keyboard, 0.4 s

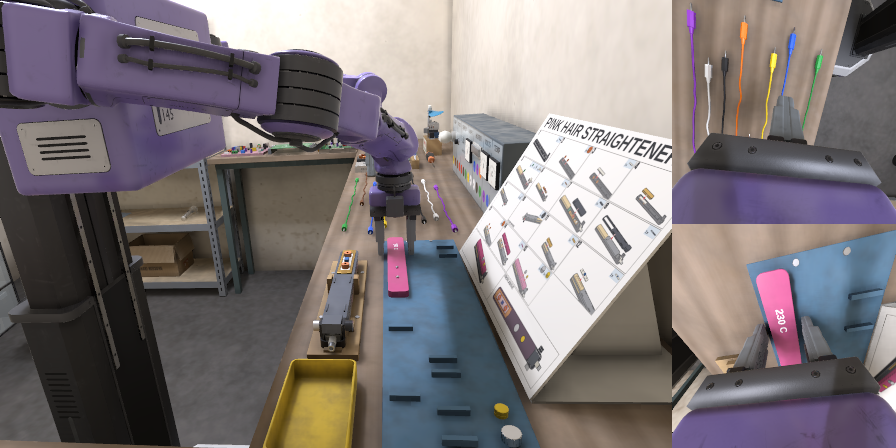R 99 327 808, 0 100 0, 99 0 -11, 48. L 75 227 1073, -4 94 -34, -99 0 11, 0. Base. Camera 348, -2 32 95, 100 7 0

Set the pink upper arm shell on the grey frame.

R> x25
